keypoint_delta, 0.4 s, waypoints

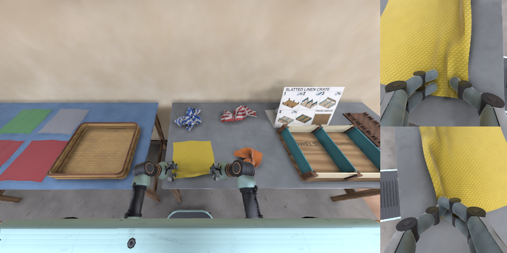R 130 737 243, -39 89 24, 10 -22 97, 0, tips 0 -3 145, 12 -1 146, -12 4 147. L -91 766 257, 50 83 25, 13 22 -97, 18, tips 0 18 145, 12 -17 146, -12 -18 147. Base. Head 0 52. Camera 787, 0 79 62, 100 0 0

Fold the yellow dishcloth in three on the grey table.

R500500500t500514493i500490494m500486494 L503506493494493534496496505t500493500i500507500m500509500 B500500500 E495500
